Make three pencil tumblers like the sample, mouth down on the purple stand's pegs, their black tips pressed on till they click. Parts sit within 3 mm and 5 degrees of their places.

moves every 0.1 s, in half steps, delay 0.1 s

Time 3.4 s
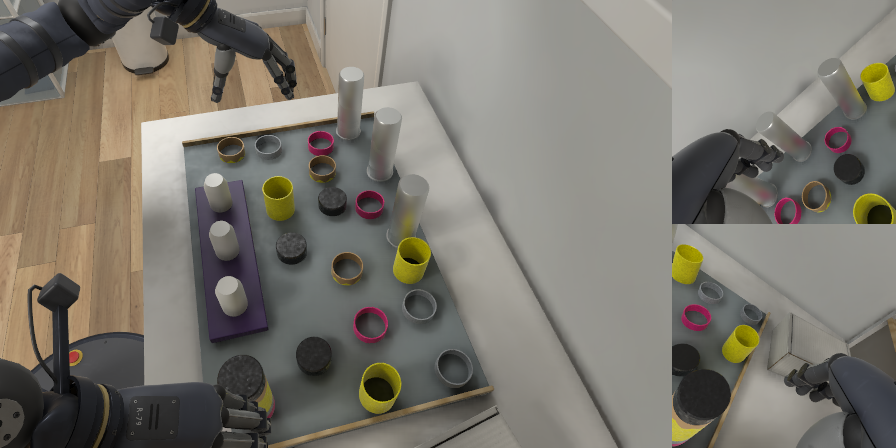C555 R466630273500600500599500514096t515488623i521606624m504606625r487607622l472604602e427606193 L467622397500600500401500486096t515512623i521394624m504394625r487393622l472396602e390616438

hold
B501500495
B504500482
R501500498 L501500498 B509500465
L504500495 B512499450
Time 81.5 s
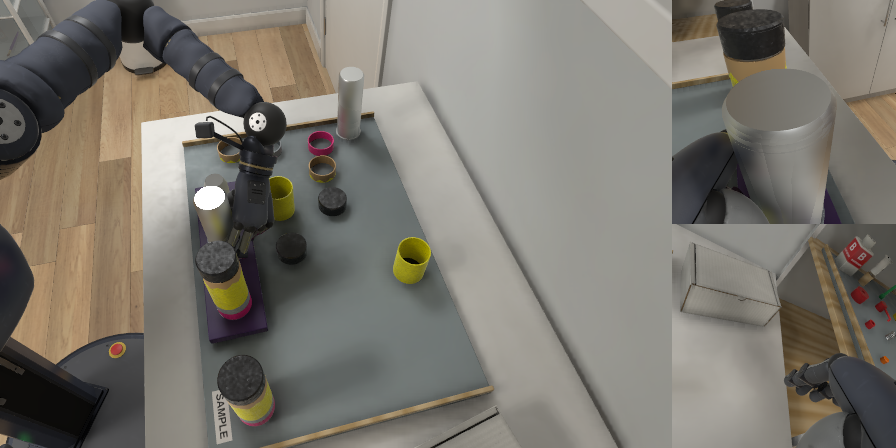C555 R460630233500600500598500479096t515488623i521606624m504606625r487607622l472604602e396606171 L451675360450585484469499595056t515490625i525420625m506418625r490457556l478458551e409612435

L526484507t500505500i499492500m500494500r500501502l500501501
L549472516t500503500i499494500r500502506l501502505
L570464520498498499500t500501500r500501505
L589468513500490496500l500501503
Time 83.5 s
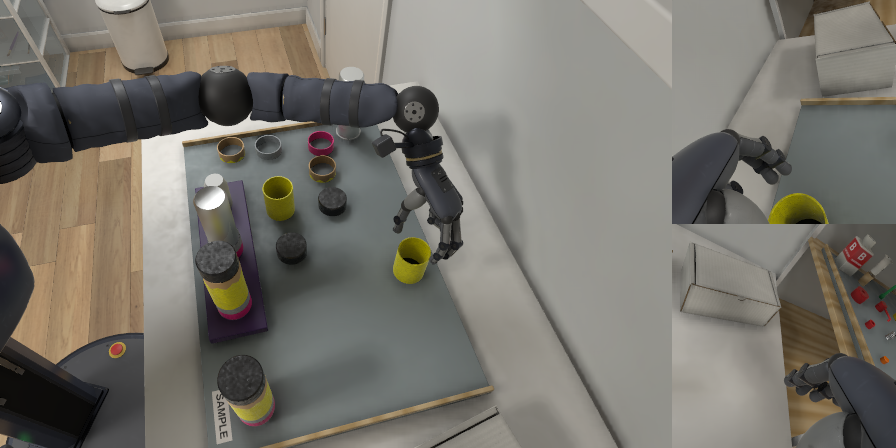C555 R460630233500600500598500479096t515488623i521606624m504606625r487607622l472604602e396606171 L537664354477594474426500567068t515495625i524412625m506412625r490460566l478461559e455624398

hold
L500510500
L500520500
L500532500
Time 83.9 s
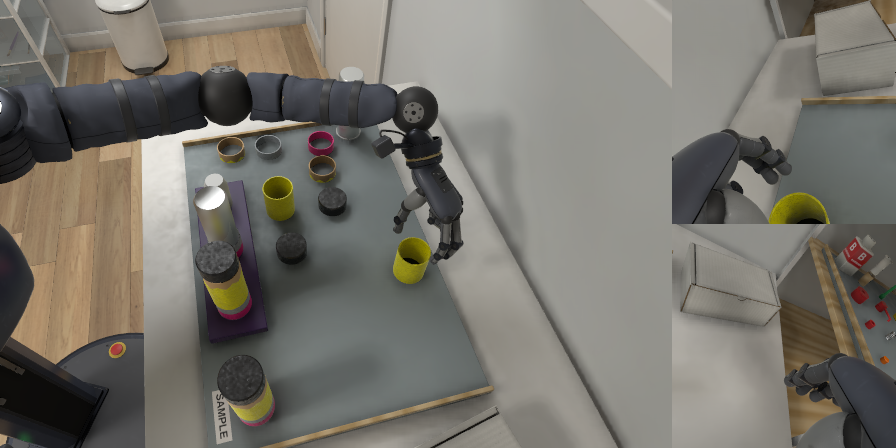C555 R460630233500600500598500479096t515488623i521606624m504606625r487607622l472604602e396606171 L538665354477594475426500567068t515495625i524412625m506412625r490460566l478461559e455625398

L500540500t500497500i500504500m500504500
L500534500t500490500i500510500m500505500
L500522500i500505500m500505500
Lt500497500i500505500m500505500
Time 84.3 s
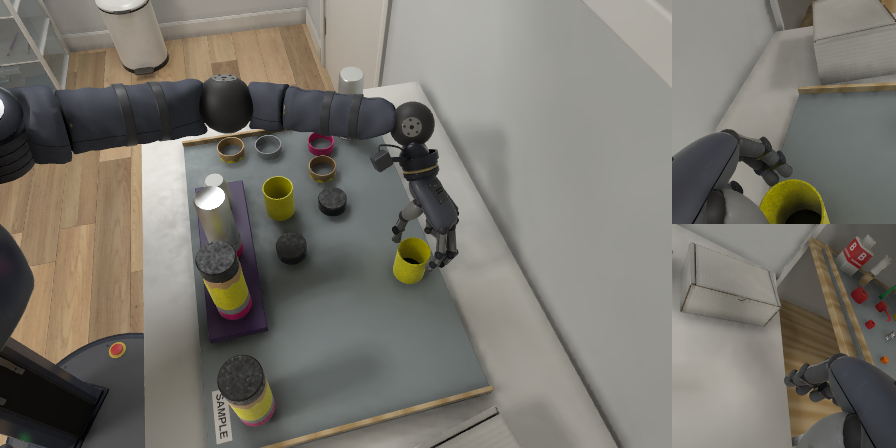C555 R460630233500600500598500479096t515488623i521606624m504606625r487607622l472604602e396606171 L538673354477594474426500567060t515491625i524417626m506415625r490460566l478461559e454628397

L500504500t500503500i499500500m500505500
Lt500498500i499502500m500501500
Lt501490499i500503499m500501499r500500498l501500499
Lt501484498i500506499m500503499r500500497l501500497
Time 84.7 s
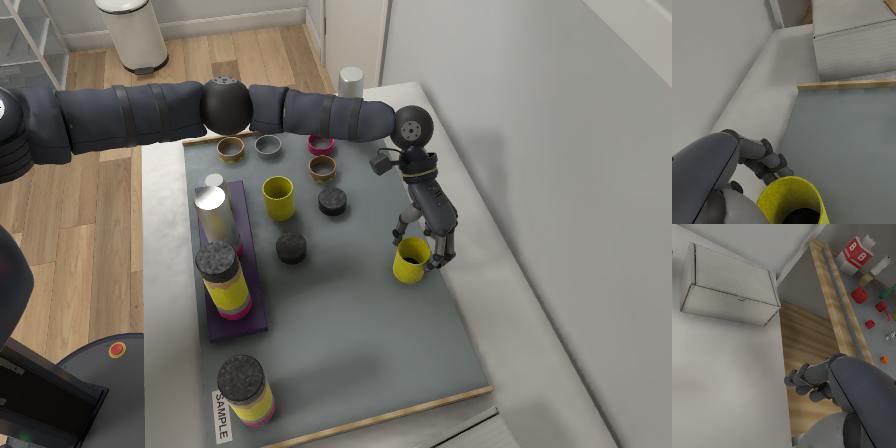C555 R460630233500600500598500479096t515488623i521606624m504606625r487607622l472604602e396606171 L538674354478594474426501567056t515490625i523419626m506419625r490460566l478461559e454629396

hold
L500496500i499509500m500507500r500500497l500500498
L496488500m500507499r500500497l500500498
L487474502r500500497l500500498
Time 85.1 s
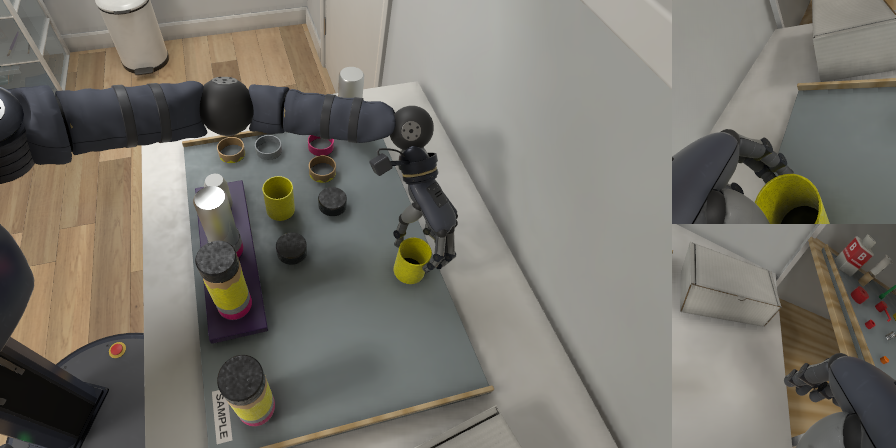C555 R460630233500600500598500479096t515488623i521606624m504606625r487607622l472604602e396606171 L538674354477594475426500567053t515487624i524419625m507418625r490460563l479460556e454629397

L465458504502502501500t500487499r500500497l501499498
L441446504500506500500
L426438506499508502500t501486499i499507499r500499497l500499498
L419434506499510502500e451474564
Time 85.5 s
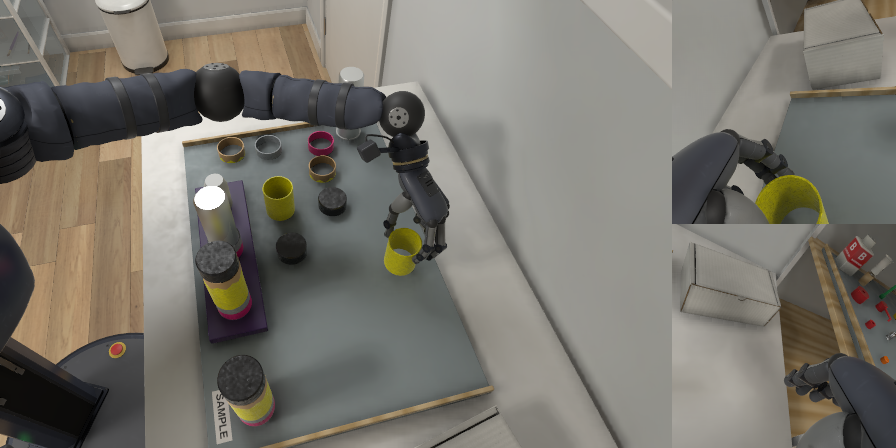C555 R460631233500600500598500479096t515488623i521606624m504606625r487607622l472604602e396606171 L530666355477594476427500569053t515488624i524420626m507419625r491460559l479460554e449627405

L417436505500510500500e451470559
L415436504499510502500r499499499l500499499
L415438504499512502500
L414438505499512502500
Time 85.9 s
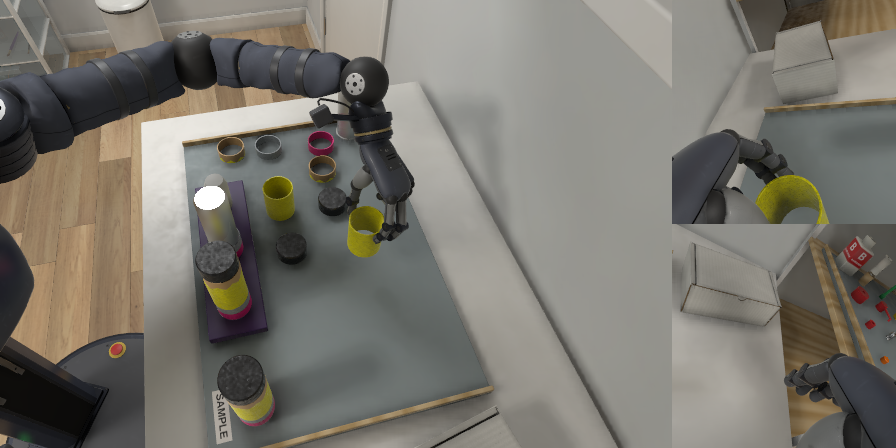C555 R460630233500600500598500479096t515488623i521606624m504606625r487607622l472604602e396606171 L512652356475594477432500574053t515488624i523420625m507419625r490459557l479459552e438621418

L412440504499512502500r500499499l500500499
L412440504499512502500
L411442506499512502500
L411444506499512502500
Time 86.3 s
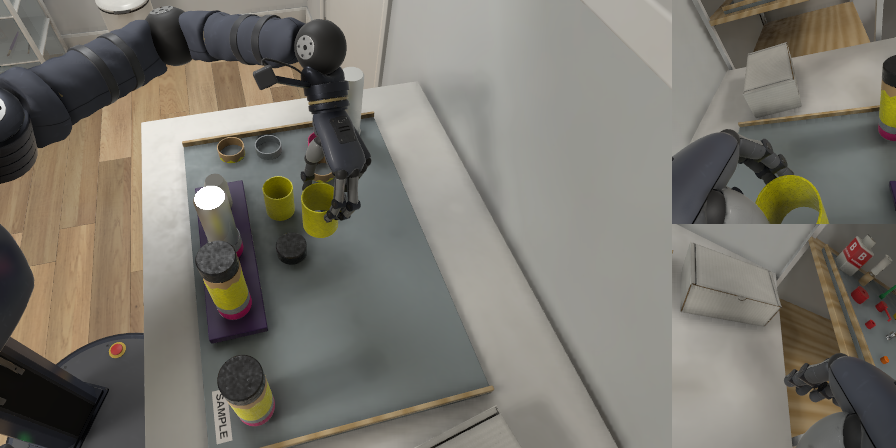C555 R460630233500600500598500479096t515488623i521606624m504606625r487607622l472604602e396606171 L493638357474594480439500579053t515488624i523420625m507419625r490458556l478458551e428616427

L410444505499512502500
L410446505499512502500
L407452506499512502500
L404460506499510502500
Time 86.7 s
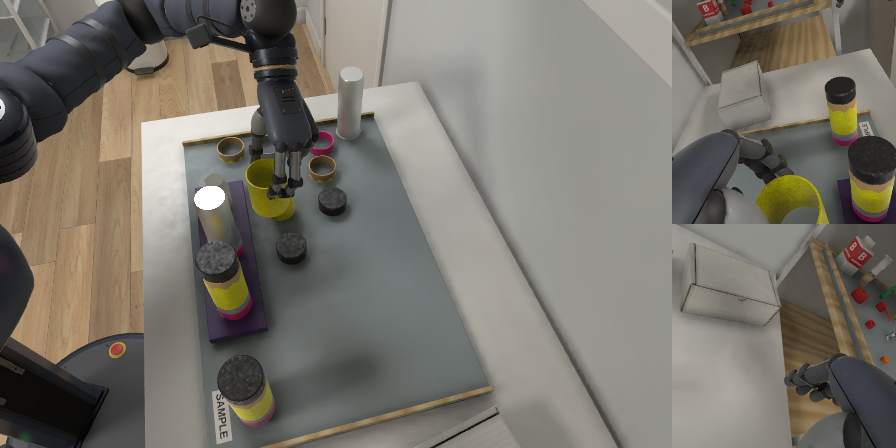C555 R460630233500600500598500479096t515488623i521606624m504606625r487607622l472604602e396606171 L473627359472594482446500584053t515488624i523420625m507419625r490458556l478458551e416610433

L411478506499508502500
L424496505499508502500
L453512504
L480522502e474496505
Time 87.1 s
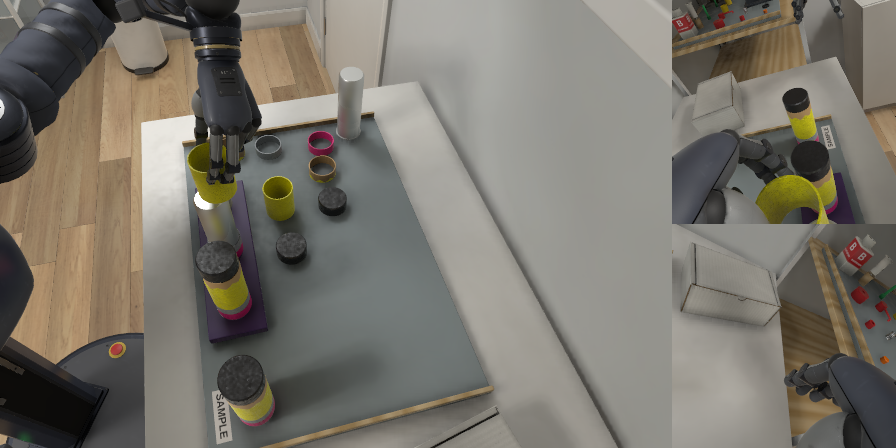C555 R460630233500600500598500479096t515488623i521606624m504606625r487607622l472604602e396606171 L453622360470594484452500588053t515488624i523420625m507419625r490458556l478458551e400603438

L496516500500502500500
hold
hold
L500500500
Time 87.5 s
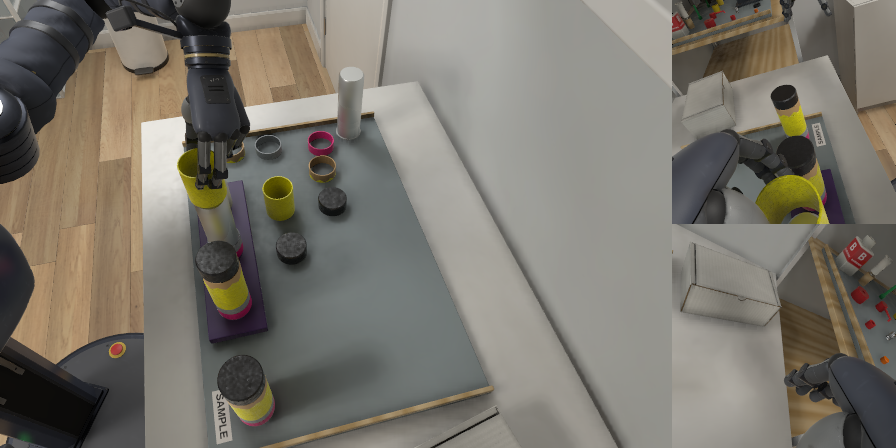C555 R460630233500600500598500479096t515488623i521606624m504606625r487607622l472604602e396606171 L451625360470594484453500588053t515488624i523420625m507419625r490458556l478458551e397603438

L500502500
L500512500
L500522500
L500534500
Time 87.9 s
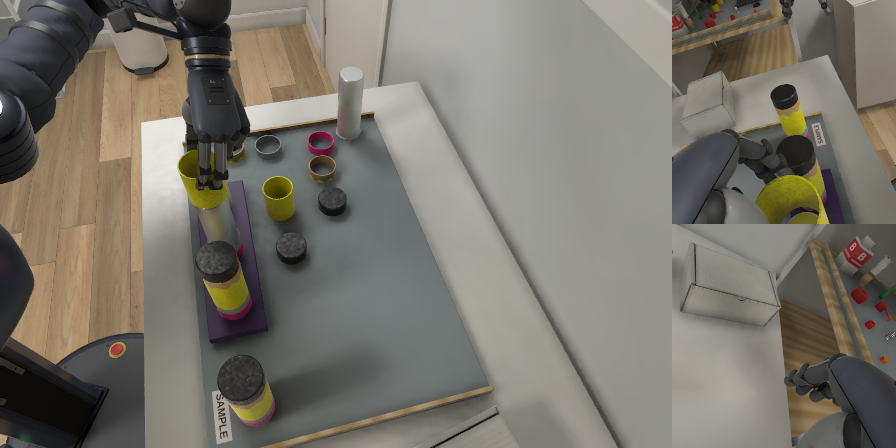C555 R460630233500600500598500479096t515488623i521606624m504606625r487607622l472604602e396606171 L451626360470594484453500588053t515488624i523420625m507419625r490458556l478458551e397602438

L500546500
L498568499
L500586500
L500592500
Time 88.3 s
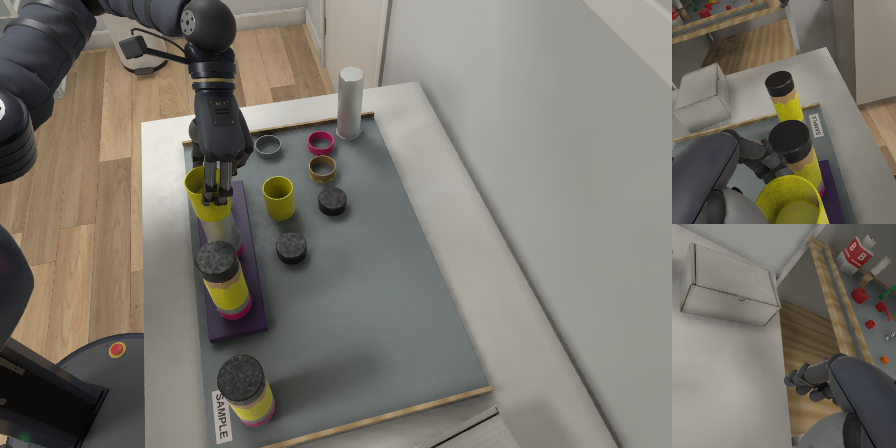C555 R460630233500600500598500479096t515488623i521606624m504606625r487607622l472604602e396606171 L451637360470594484453500588053t515488624i523420625m507419625r490458556l478458551e394601438

L500586500
L500564500
L500540500
L500520500
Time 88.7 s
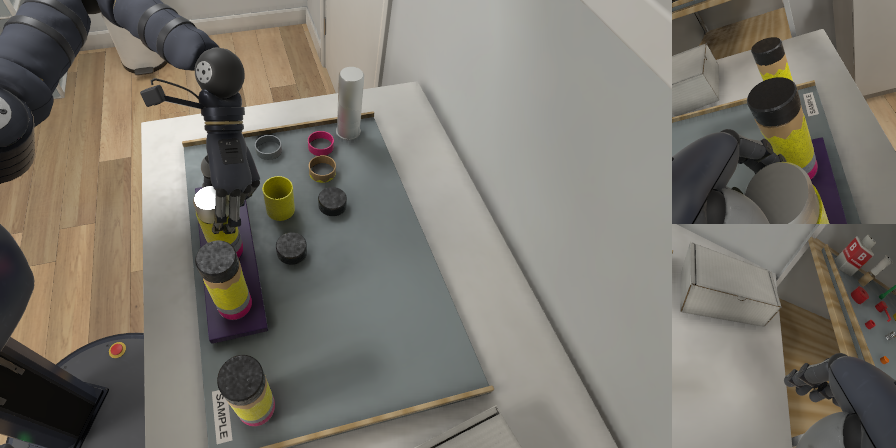C555 R460630233500600500598500479096t515488623i521606624m504606625r487607622l472604602e396606171 L451655360470594484453500588053t515488624i523420625m507419625r490458556l478458551e394601438

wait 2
Lt500489499i500505500m500504500
L500502500t500496500i500502500m500501500
L500500500t500501500i500499500m500499500
L502498501t500502500i500498500m500498500
L510492506t500503500i500497500m500497500
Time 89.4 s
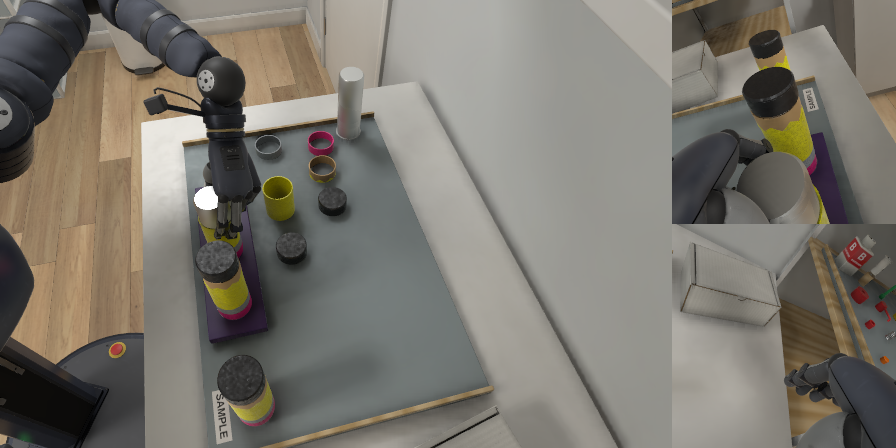C555 R460630233500600500598500479096t515488623i521606624m504606625r487607622l472604602e396606171 L451658360470594484453500588055t515489625i524419625m507418625r490458556l478458551e395601438

L523486512t500504500i500496500m500496500
L540476523501494498500t500505500i500494500m500495500r500500503l500502504
L556468535501488498500r500501504l500501503
L560468551501484498500t500502500r500500505l501502506
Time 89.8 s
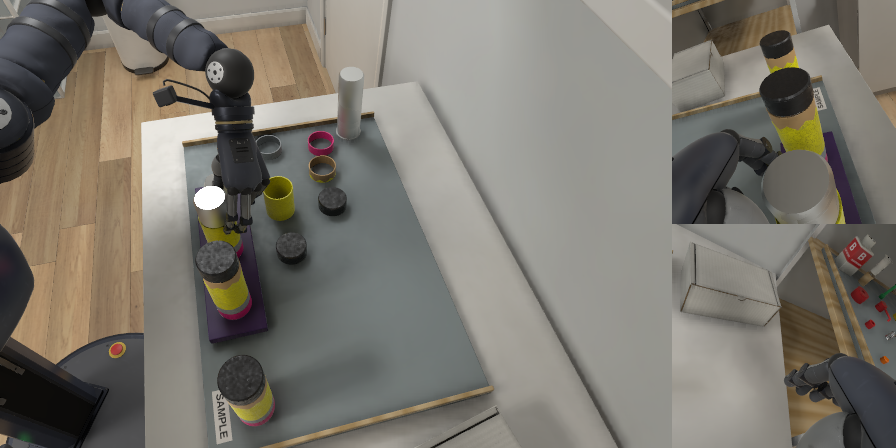C555 R460630233500600500598500479096t515488623i521606624m504606625r487607622l472604602e396606171 L456655363471594484451500587064t515493625i524414626m507413625r490458557l478459552e396602438

L559472568502480497500r500500504l501501504
L558476581503476495500r500500503l500500503
L557480587503474495500r500500502l500500502
L554484590505474496500r500500502
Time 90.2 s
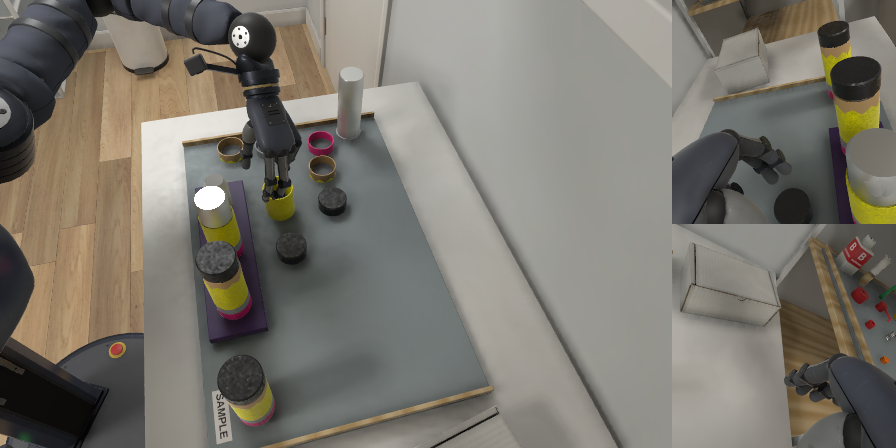C555 R460630233500600500598500479096t515488623i521606624m504606625r487607622l472604602e396606171 L470648377476595481439500579068t515495625i524412626m507412625r490458563l478461557e396602438

L552486591505472496500
L552486591505470496500r500501501l501500501
L551486593505470496500r500501501
L549488592507470497500
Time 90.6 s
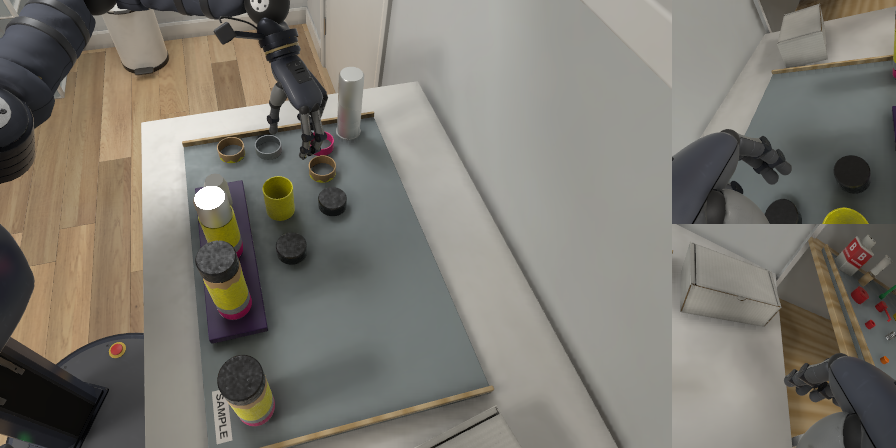C555 R460630233500600500598500479096t515488623i521606624m504606625r487607622l472604602e396606171 L482645398483596479423500564068t515495625i524412626m507412625r490458565l479461559e396601438

L549490592507470497500r500501501
L551490593505472496500
L551490593507472497500
L548492593507474497500
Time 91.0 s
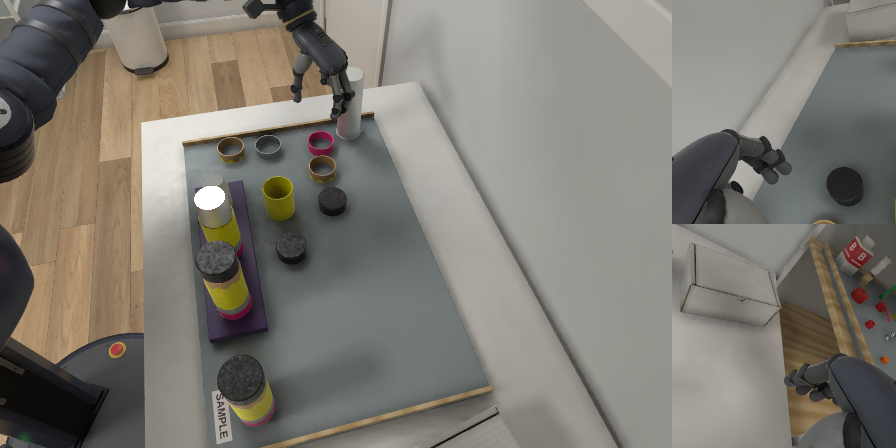C555 R460630233500600500598500479096t515488623i521606624m504606625r487607622l472604602e396606171 L493642418490597479411500545068t515495625i524412626m507412625r490460566l479461559e400603438

L549492592507476497500
L547494588506478499500
L543498579506482499500
L531502557504488498500
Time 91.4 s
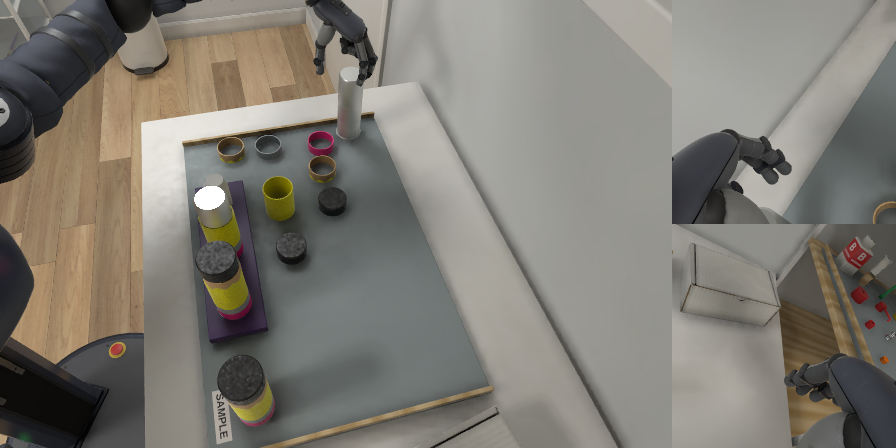C555 R460630233500600500598500479096t515488623i521606624m504606625r487607622l472604602e396606171 L504641439495598482404500527068t515495625i524412626m507412625r490460566l479461559e410608435

L518504532503492499500
L508500514
hold
hold
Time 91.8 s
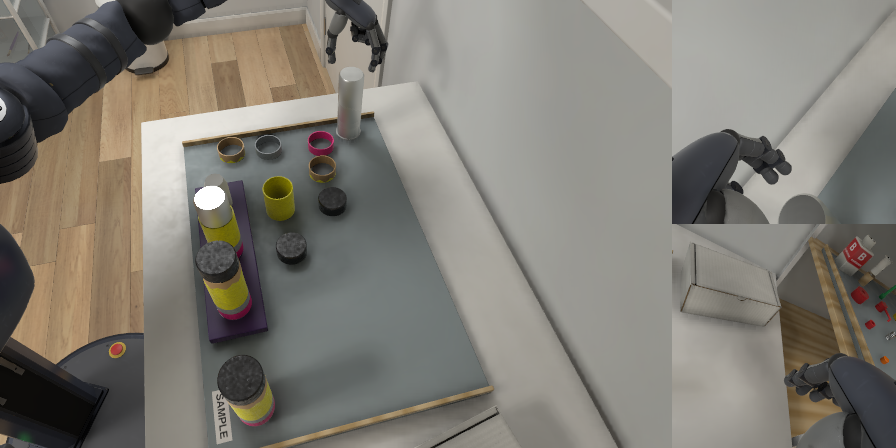C555 R460630233500600500598500479096t515488623i521606624m504606625r487607622l472604602e396606171 L509641448496598482402500520068t515495625i524412626m507412625r490460566l479461559e418611432

hold
L500512500
L500524500
L498538499
